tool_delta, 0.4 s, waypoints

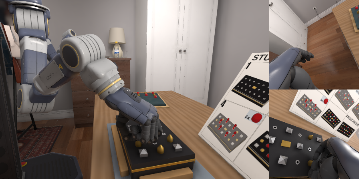R 12 194 305, 1 100 0, 98 -1 -17, 0, tips 18 38 101, 19 56 107, 6 44 74, -10 40 66, -21 39 60. L -337 55 1105, 1 100 -1, -85 0 -52, 96, tips 15 12 123, 21 -106 124, 4 -106 125, -13 -107 122, -28 -104 102. Base. Camera 248, 0 21 98, 100 0 0

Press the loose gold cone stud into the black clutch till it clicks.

R527495484500500500516t499488507i499509501m500500500r500500500l500500500 L501499499 B500500500
